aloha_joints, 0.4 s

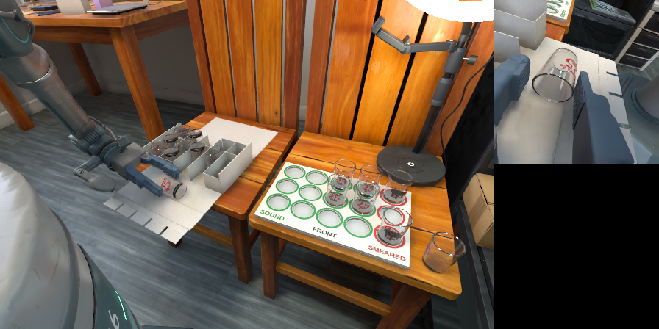R joints -83 98 54 -37 89 -17, 233 410 452, 50 -78 -38, -84 -54 0, 59. Torso joints 32. Base. Camera 249 -139 901, 31 72 -62, 90 -44 -7
[-1.442, 1.713, 0.944, -0.643, 1.561, -0.304, 0.65, 0.032, 0.000, 0.000, 0.000]

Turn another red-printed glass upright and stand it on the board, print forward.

[-1.436, 1.749, 0.862, -0.616, 1.619, -0.319, 0.48, 0.032, 0.000, 0.000, 0.000]
